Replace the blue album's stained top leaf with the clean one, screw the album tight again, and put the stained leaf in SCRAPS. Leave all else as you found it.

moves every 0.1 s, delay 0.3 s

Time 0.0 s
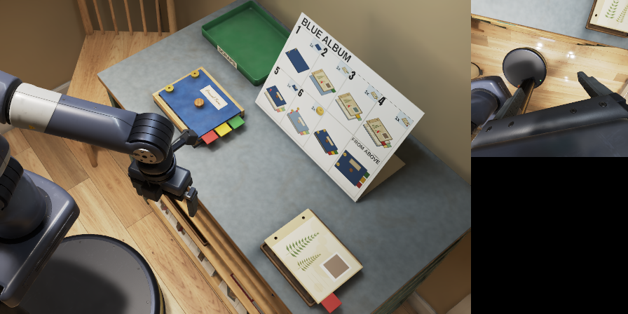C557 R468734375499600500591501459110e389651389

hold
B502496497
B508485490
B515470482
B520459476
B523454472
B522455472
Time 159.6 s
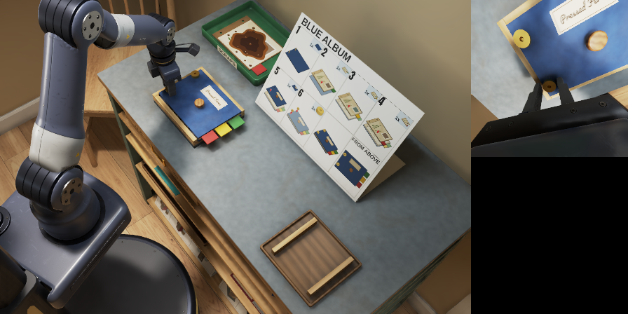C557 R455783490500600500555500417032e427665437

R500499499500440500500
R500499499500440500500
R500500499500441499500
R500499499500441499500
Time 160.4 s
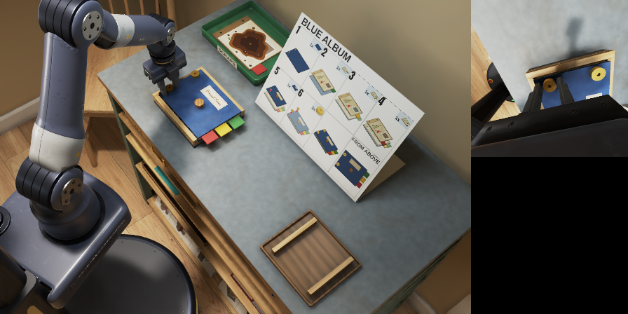C557 R455783490500600500569500572032e427665437

R500500500500441500500
R500499500500441500500
R500499499500445499481
R500499499500465500500
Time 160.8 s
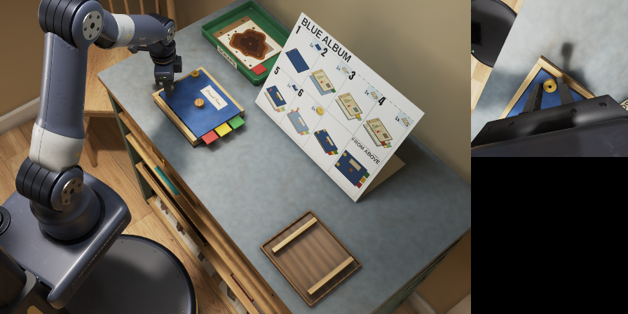C557 R455783490500600499486500599032e427665437

hold
hold
R500499499501504500500
R500500499501525500500
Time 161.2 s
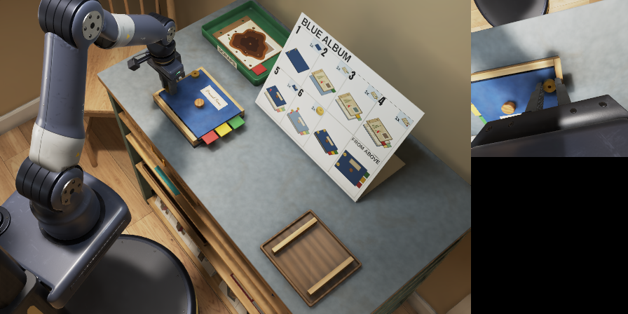C557 R455783490500600499430500571024e427665437

R500500499500547500500
R500500499500557500500
R500500499501559501500
R500500499501560501500
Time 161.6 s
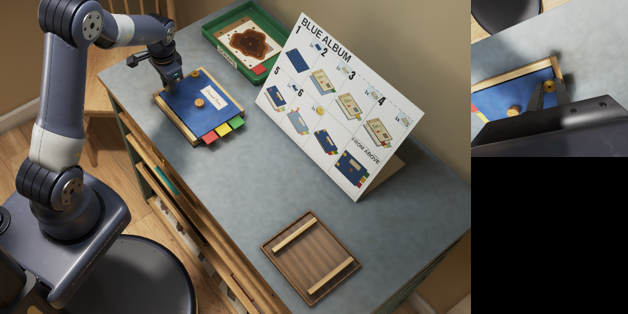C557 R455783490500600500450500587024e427665437

R500500499500560501500
R500500499500559500500
R500500499500560500500
R500499499500560501500
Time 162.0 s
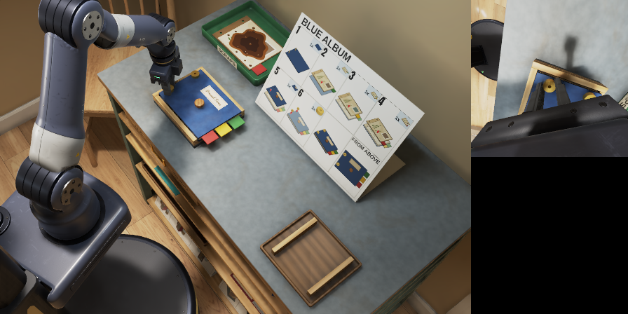C557 R455783490500600500535500594024e427665437

R500499499501560501500
R500499499501560500500
R500499499500559500500
R500500499500560501500
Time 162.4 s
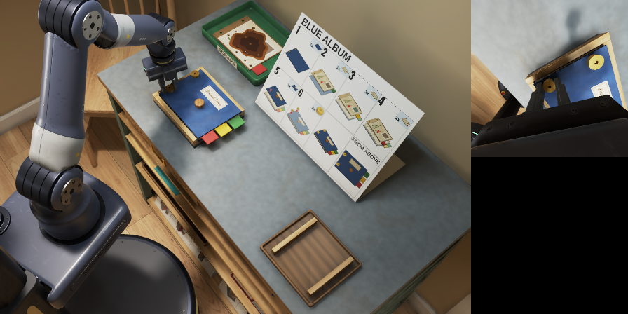C557 R455783490500600500595500531024e427665437

R500500499501559501500
R500499499501559501500
R500499499500560501500
R500499499500560501500
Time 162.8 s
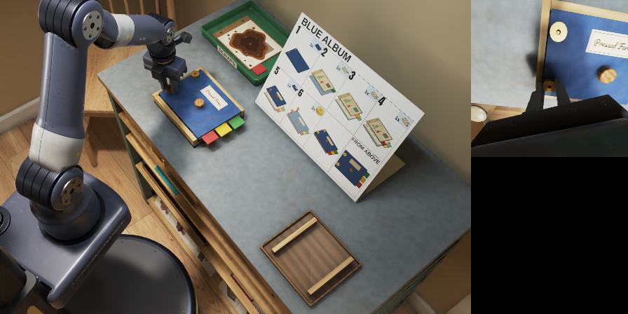C557 R455783490500600500584500445024e427665437

R500499499501559500500
R500499499501559500500
R500499500501559501500
R500499500501559501500
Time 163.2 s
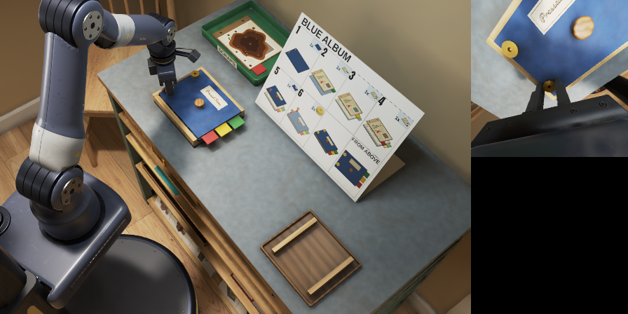C557 R455783490500600499510499400023e427665437

R500500500501560500500
R500499499500560500500
R500499499500555500510
R500499499501535500508
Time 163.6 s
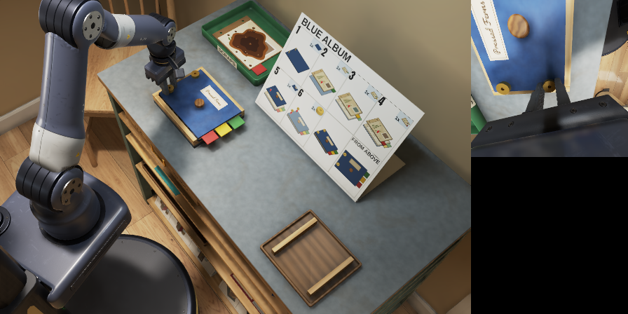C557 R455783490500600500429500430023e427665437

hold
R500500499500502500500
hold
hold
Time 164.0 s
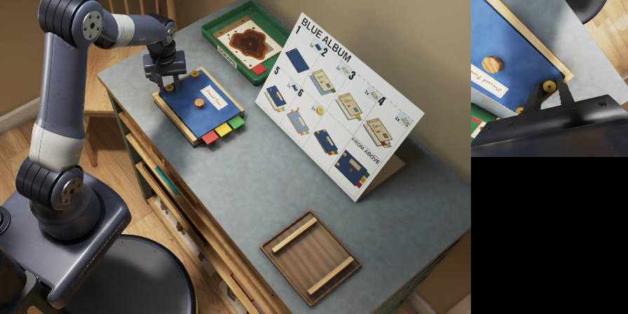C557 R455783490500600500401500487031e427665437

hold
R500499499500475500500
R500499499500450500500
R500499499500442500500
R500500499500441499500
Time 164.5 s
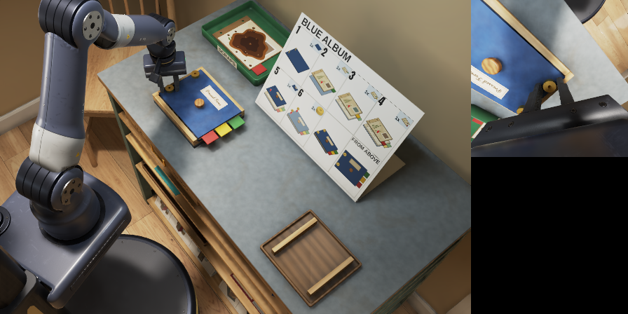C557 R455783490500600500401500487031e427665437

R500500499500440499500
R500499499500440500500
R500499499500441500500
R500499499500441499500
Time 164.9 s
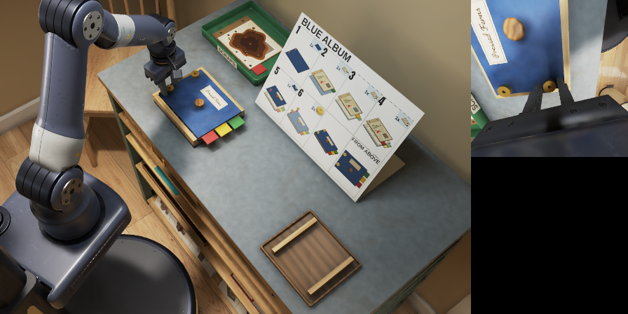C557 R455783490500600500440500420031e427665437

R500499499500441499500
R500500500499441500500
R500500500499440500500
R500500499500440499500
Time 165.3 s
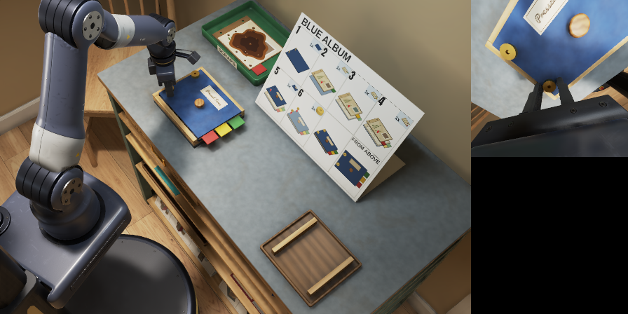C557 R455783490500600500526500403031e427665437

R500499499500440499500
R500499499500441500500
R500499499500441500500
R500499499500441499500
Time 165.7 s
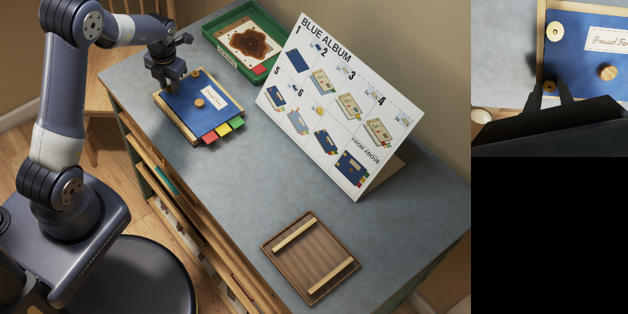C557 R455783490500600500592500460031e427665437

R500499499500441499500
R500500499500441500500
R500500499500441500500
R500500499500441499500
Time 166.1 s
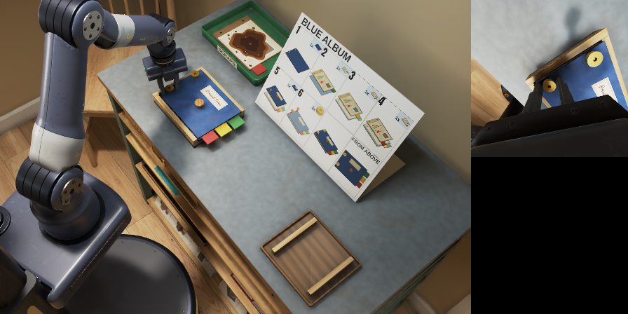C557 R455783490500600500589500546031e427665437

R500499499500440499500
R500499499500441499500
R500499500500441499500
R500500499500445500481
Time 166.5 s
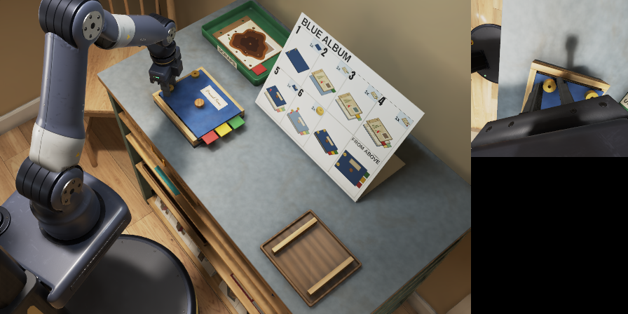C557 R455783490500600500520500598031e427665437

R500500499500466500500
R500499499500487500500
hold
hold
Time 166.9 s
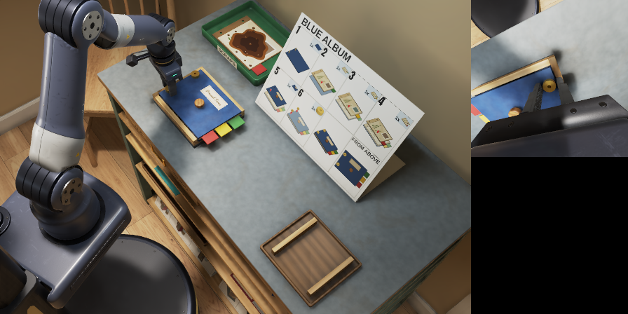C557 R455783490500600500439500579031e427665437

hold
R500499499500524500500
R500499499500547500500
R500499499500555500500
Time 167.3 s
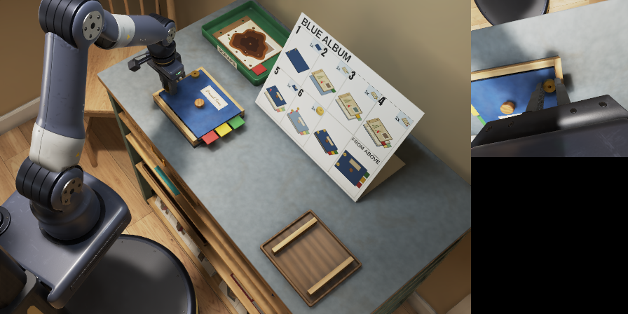C557 R455783490500600500430500571023e427665437

R500499499500556500500
R500499499500556501500
R500499499501555501500
R500499499501555500500
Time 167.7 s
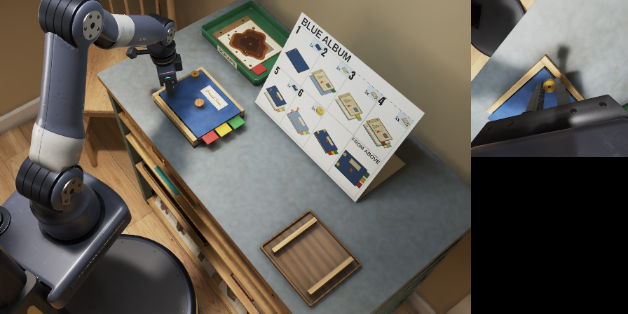C557 R455783490500600500488500599023e427665437

R500499499500556500500
R500499500500556500500
R500499500501556501500
R500499499501556501500
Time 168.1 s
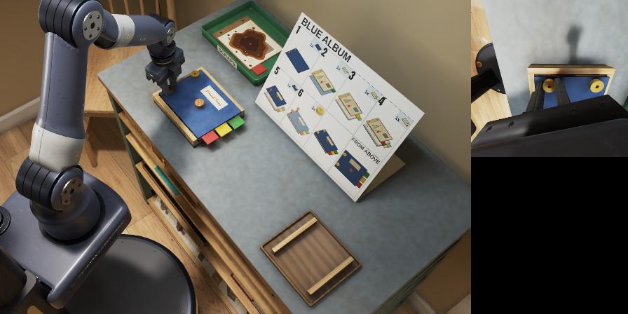C557 R455783490500600500565500576023e427665437

R500499499501556500500
R500499499500555500500
R500499499500554501500
R500499499500545501500
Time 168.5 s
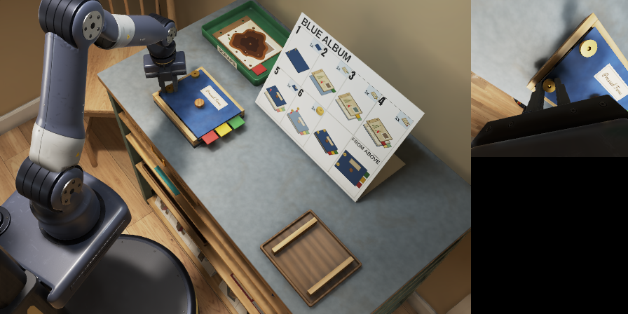C557 R455783490500600500600500502023e427665437

R500499499500535500500
R500499499501531500500
R500499499501531500500
R500499499500530500500
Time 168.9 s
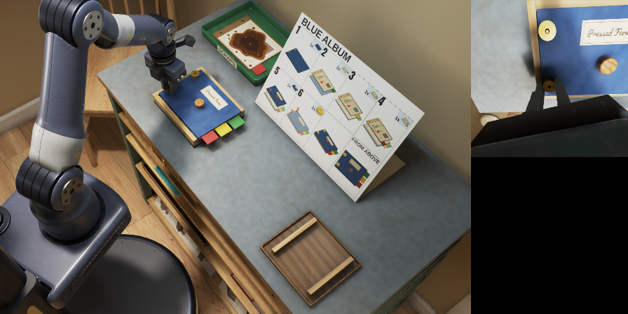C557 R455783490500600499576500435023e427665437

R500499499500530501500
R500499499501530501500
R500499499501530500500
R500499499500530500500
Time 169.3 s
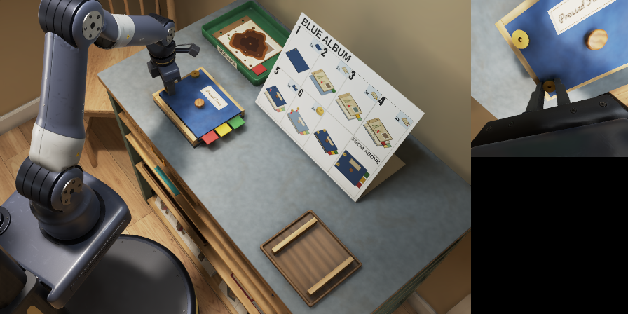C557 R455783490500600500539499408023e427665437

R500499499500529500500
R500499499500522500500
R500499499500494500500
hold
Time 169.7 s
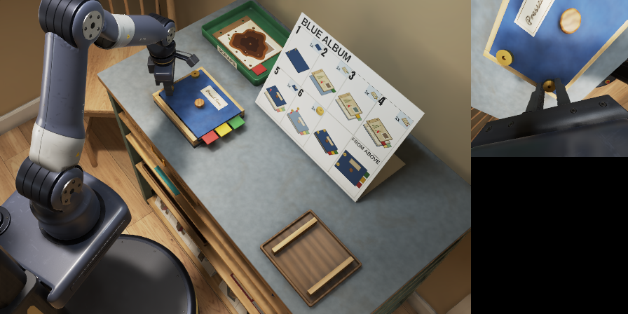C557 R455783490500600500496500400023e427665437

hold
hold
hold
R500499499500500500513
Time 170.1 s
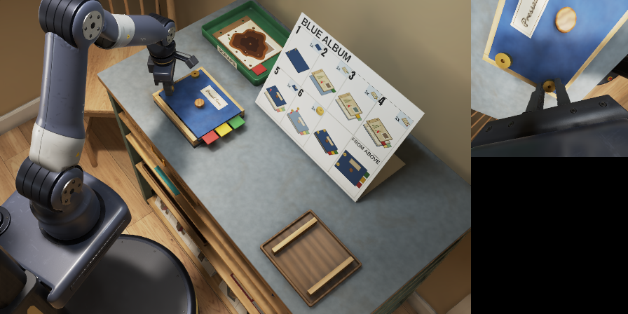C557 R455783490500600499495499400023e427665437

hold
hold
hold
hold
hold
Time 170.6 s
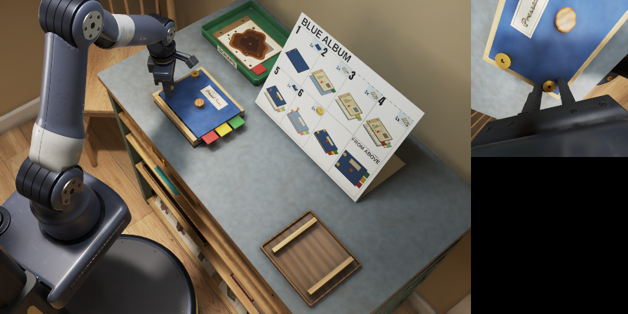C557 R455783490500600499495499400036e427665437

R500491499
R500481499500499500500
R499471497501496500500
R496466492500492500540
R492464483500484500540
R489465476500476500540
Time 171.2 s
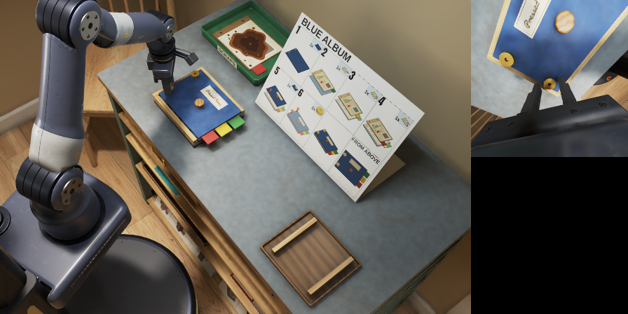C557 R455779490500600499496499400036e426663435

R490470475500473500533
R491476479500473500500
R493482484500480500500
R495487489499488500500
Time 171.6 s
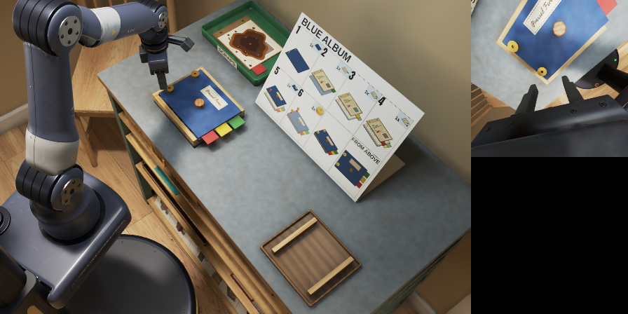C557 R452764484500600500519500402056e420656423

R498493494499494500500
hold
hold
hold
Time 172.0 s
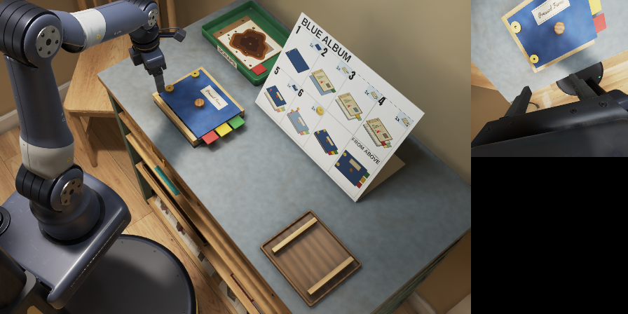C557 R449756477500600500548500412080e415652414

hold
hold
hold
hold
